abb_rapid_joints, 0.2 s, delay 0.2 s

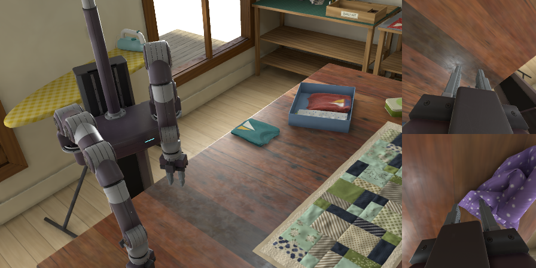R joints -6 74 16 58 -4 31 -23, 550 -144 28, 3 -3 -100, 53 -85 4, 44. L joints -18 14 34 118 0 14 -25, 330 99 211, 1 0 -100, -68 -73 0, 35. Torso joints 831. Base. Camera 1449 -268 1214, -76 33 -56, 45 89 -9
T_ROB_R: MoveAbsJ [-6.2,74.2,15.7,58.0,-3.8,30.8,-22.9], vmax, fine, tool0;
T_ROB_R: g_MoveTo 43.7;
T_ROB_L: MoveAbsJ [-18.5,14.4,33.7,117.7,0.5,13.6,-24.9], vmax, fine, tool0;
T_ROB_L: g_MoveTo 34.8;
Set_torso [831.3];
Set_base [0.0,0.0,0.0];

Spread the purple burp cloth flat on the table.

T_ROB_R: MoveAbsJ [-7.2,74.0,16.4,58.5,-5.8,29.4,-19.9], vmax, fine, tool0;
T_ROB_R: g_MoveTo 43.6;
Set_base [0.0,-0.1,0.0];
